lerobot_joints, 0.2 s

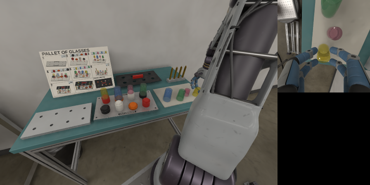R joints 61 27 103 0 50 -57, 561 -474 57, 0 0 -100, 100 -7 0, 31, tips 19 -23 146, 18 24 146, -18 24 146, -18 -24 146. Torso joints 369. Base. Camera 300 146 467, 66 -39 -64, -51 -86 0
{"j1.pos": 60.8, "j2.pos": 27.5, "j3.pos": 103.1, "j4.pos": -0.2, "j5.pos": 49.5, "j6.pos": -56.8, "grip.pos": 24, "thumb_x.pos": 18.6, "thumb_y.pos": -23.0, "thumb_z.pos": 146.4, "index_x.pos": 18.4, "index_y.pos": 23.8, "index_z.pos": 146.2, "middle_x.pos": -18.4, "middle_y.pos": 23.6, "middle_z.pos": 146.4, "ring_x.pos": -18.4, "ring_y.pos": -23.8, "ring_z.pos": 146.2, "t1.pos": 368.8, "forward.pos": 0.0, "left.pos": 0.0, "turn_left.pos": 0.0}

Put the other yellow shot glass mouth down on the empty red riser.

{"j1.pos": 60.8, "j2.pos": 27.8, "j3.pos": 103.3, "j4.pos": -0.1, "j5.pos": 48.9, "j6.pos": -56.8, "grip.pos": 17, "thumb_x.pos": 18.6, "thumb_y.pos": -22.0, "thumb_z.pos": 146.4, "index_x.pos": 18.4, "index_y.pos": 22.8, "index_z.pos": 146.2, "middle_x.pos": -18.4, "middle_y.pos": 22.6, "middle_z.pos": 146.4, "ring_x.pos": -18.4, "ring_y.pos": -22.8, "ring_z.pos": 146.2, "t1.pos": 368.8, "forward.pos": 0.0, "left.pos": 0.0, "turn_left.pos": 0.0}
